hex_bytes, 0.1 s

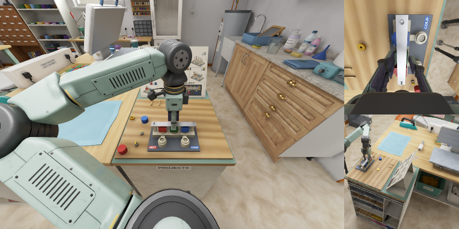R 6 336 317, 0 100 0, 0 0 -100, 37. Base. Head 0 43. Camera 434, 0 68 73, 100 0 0

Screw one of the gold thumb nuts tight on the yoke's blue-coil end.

7FF7DE7C3800800800B17800800800800800
